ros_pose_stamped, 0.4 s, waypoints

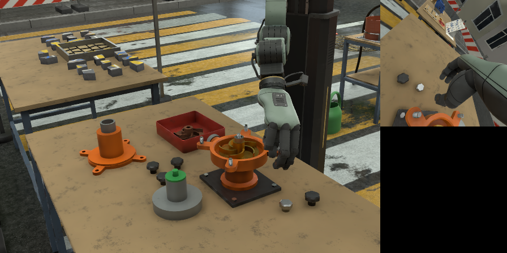R 661 367 927, 18 -7 -98, 64 77 6, 44, tips 19 24 148, 31 88 150, 8 88 150, -13 49 79. Base. Camera 1483 853 1440, -66 -62 -41, -67 74 -5
pose: {position: {x: 0.6607, y: 0.3674, z: 0.9268}, orientation: {x: 0.342, y: 0.935, z: -0.001, w: 0.095}}
gripper: {position: 0.0441}
thumb: {thumb_x: 0.0194, thumb_y: 0.0244, thumb_z: 0.1480}
index: {index_x: 0.0305, index_y: 0.0875, index_z: 0.1502}
middle: {middle_x: 0.0077, middle_y: 0.0877, middle_z: 0.1500}
ring: {ring_x: -0.0132, ring_y: 0.0485, ring_z: 0.0795}
base: {forward: 0.0000, left: 0.0000, turn_left: 0.000}

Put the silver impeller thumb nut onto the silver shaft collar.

pose: {position: {x: 0.6665, y: 0.3847, z: 0.8738}, orientation: {x: 0.426, y: 0.905, z: 0.001, w: 0.000}}
thumb: {thumb_x: 0.0194, thumb_y: 0.0247, thumb_z: 0.1489}
index: {index_x: 0.0306, index_y: 0.0874, index_z: 0.1502}
middle: {middle_x: 0.0078, middle_y: 0.0883, middle_z: 0.1499}
ring: {ring_x: -0.0133, ring_y: 0.0485, ring_z: 0.0792}
